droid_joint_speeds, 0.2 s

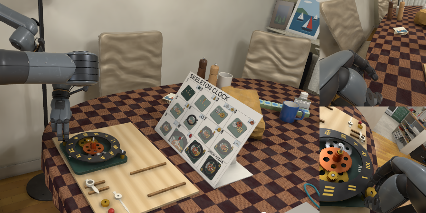R joints 83 38 -98 93 -85 101 12, 400 -99 66, 2 -2 -100, -51 -86 1, 16, tips 16 30 123, 25 63 125, 6 62 124, -13 42 58. L joints 76 94 -84 131 -126 46 -65, 496 167 175, 18 -51 -84, -87 -48 11, 13, tips 16 -26 123, 25 -67 125, 6 -43 74, -13 -40 67. Torso joints 618. Base. Camera -12 -1092 736, 59 68 -44, 79 -61 11

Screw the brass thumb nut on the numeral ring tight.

[-0.04, 0.03, 0.03, -0.05, 0.10, -0.02, 0.10, 0.99, 0.000, 0.000, 0.000, 0.000, 0.000, 0.000, 0.000, 0.000, 0.000, 0.000, 0.000, 0.000, 0.00, 0.00, 0.00, 0.00, 0.00, -0.01, 0.00, 0.86, 0.000, 0.000, 0.000, 0.000, 0.000, 0.000, 0.000, 0.000, 0.000, 0.000, 0.000, 0.000, 0.000, 0.000, 0.000, 0.00]
